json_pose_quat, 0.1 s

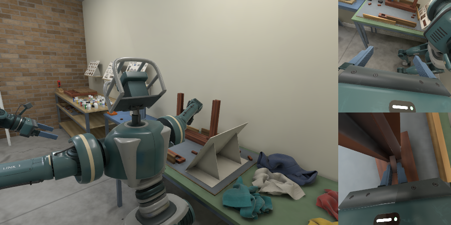R 427 -727 69, 50 -1 -87, -3 -100 0, 15. L 362 258 281, -3 -86 -51, -100 4 -1, 110. Base. Camera -595 389 620, 71 -65 -26, -67 -74 3
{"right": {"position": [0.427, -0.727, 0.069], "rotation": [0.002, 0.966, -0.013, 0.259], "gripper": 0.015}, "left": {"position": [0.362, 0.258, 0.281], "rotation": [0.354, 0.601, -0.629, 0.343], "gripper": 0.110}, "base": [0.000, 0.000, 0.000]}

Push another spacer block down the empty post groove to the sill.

{"right": {"position": [0.430, -0.730, 0.069], "rotation": [-0.003, 0.966, 0.006, 0.259], "gripper": 0.000}}
